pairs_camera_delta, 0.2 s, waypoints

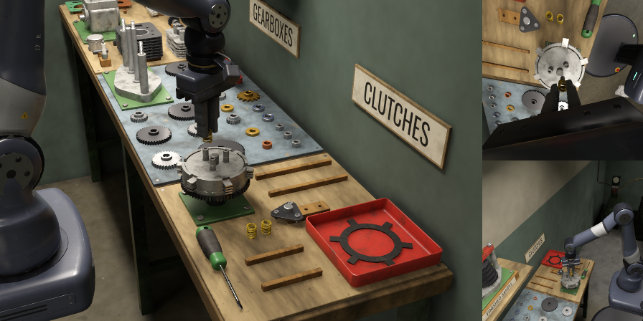R -63 -61 1181, -1 87 49, -63 38 -67, 17. Base. Camera 715, 0 -86 -51

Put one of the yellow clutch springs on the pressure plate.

position x=-3 y=+7 z=+11 rotation rx=+0.4 ry=+5.1 rz=+3.1 grip=-5 | base forward=+0 left=+0 turn_left=+0.0
